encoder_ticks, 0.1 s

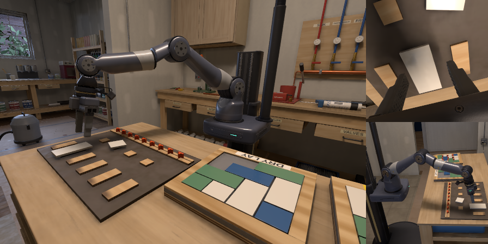R joints 21 68 29 5 72 -21, 720 -233 81, 20 1 -98, 2 100 1, 61. Torso joints 514. Base. Camera 968 419 290, -75 -61 -27, -63 77 2
2286,2824,2379,2103,2867,1812,61,514,0,0,2048

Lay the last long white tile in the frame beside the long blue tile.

2299,2847,2351,2104,2866,1801,61,514,0,0,2048
